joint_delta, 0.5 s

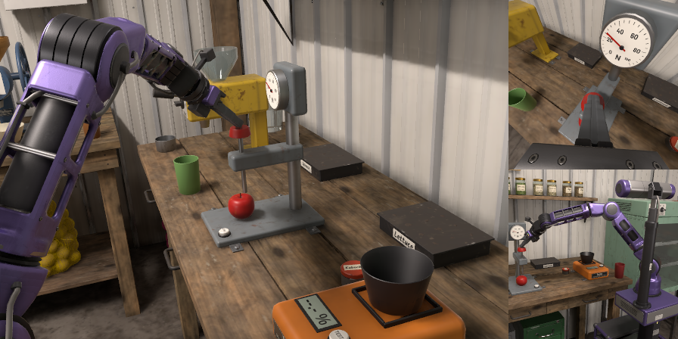R joints -39 36 29 74 117 -43 66, 492 568 265, 66 36 -66, 48 -88 0, 0. Torso joints 119. Camera 201 -511 565, 27 90 -35, 95 -31 -7

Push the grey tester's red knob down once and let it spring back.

R522442544501559440444553
